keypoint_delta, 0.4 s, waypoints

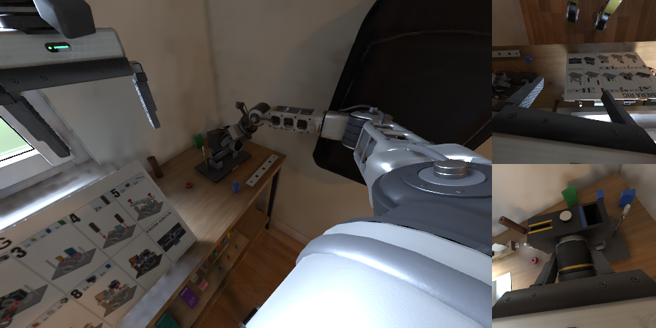R -69 384 583, -55 74 38, 67 13 73, 55. L -202 127 218, 0 100 0, -76 0 -65, 110. Base. Head -40 41. Camera 537, 0 66 75, 100 0 0

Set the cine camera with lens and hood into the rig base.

R500561500510501521493481514 L501500500
